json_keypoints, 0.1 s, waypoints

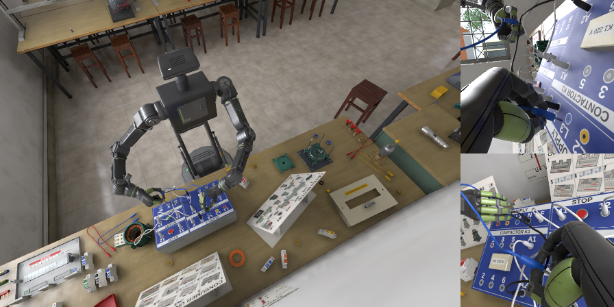R 416 -325 973, 1 87 -50, 100 2 5, 0, tips 18 35 106, 19 56 107, 6 45 63, -10 43 56, -22 42 51. L 588 -153 972, 58 -52 -62, 62 78 -8, 0, tips 13 -41 123, 23 -59 127, 4 -53 124, -13 -49 121, -28 -51 109. Base. Camera 929 -145 2018, -47 20 -86, 45 89 -4
{"right": {"points": [415.0, -428.6, 1033.2, 405.9, -324.8, 972.8, 425.8, -324.5, 973.8], "thumb": [17.8, 35.4, 106.1], "index": [18.7, 55.8, 107.2], "middle": [6.4, 44.7, 63.0], "ring": [-9.9, 42.6, 56.0], "little": [-21.6, 41.7, 51.2]}, "left": {"points": [518.4, -90.4, 1047.3, 594.3, -145.3, 971.6, 581.9, -161.0, 973.3], "thumb": [12.6, -40.8, 123.2], "index": [22.6, -58.8, 126.8], "middle": [3.7, -53.0, 124.1], "ring": [-12.7, -49.0, 121.4], "little": [-27.6, -51.5, 109.3]}, "base": [0.0, 0.0, 0.000]}

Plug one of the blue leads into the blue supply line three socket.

{"right": {"points": [416.2, -428.6, 1034.0, 406.2, -325.0, 973.4, 426.2, -324.5, 974.2], "thumb": [18.8, 46.4, 100.1], "index": [20.6, 46.2, 101.9], "middle": [6.3, 43.7, 64.4], "ring": [-10.1, 42.2, 56.3], "little": [-21.0, 41.0, 51.9]}, "left": {"points": [519.0, -91.7, 1047.7, 594.5, -145.5, 970.9, 581.9, -161.7, 972.5], "thumb": [16.6, -54.2, 118.2], "index": [20.8, -46.0, 122.4], "middle": [3.9, -52.0, 123.5], "ring": [-12.6, -50.1, 121.6], "little": [-27.6, -52.3, 109.3]}, "base": [-0.1, -0.5, 0.000]}
